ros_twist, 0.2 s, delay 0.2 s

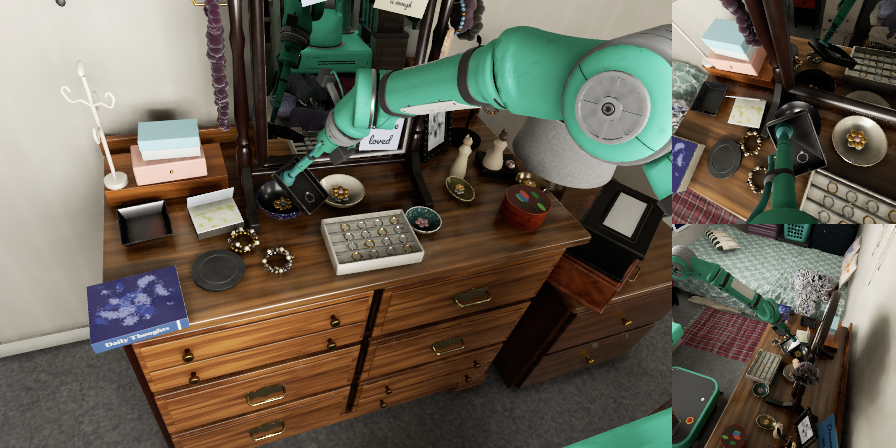R 316 -725 122, 33 -45 -83, -88 -47 -9, 0. Camera 505 -9 739, -28 -65 -71, -95 31 9

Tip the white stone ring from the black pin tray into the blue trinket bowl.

twist: {linear: {x: -0.003, y: -0.008, z: 0.012}, angular: {x: -0.34, y: -0.24, z: 0.00}}
gripper: {position: 0.000}
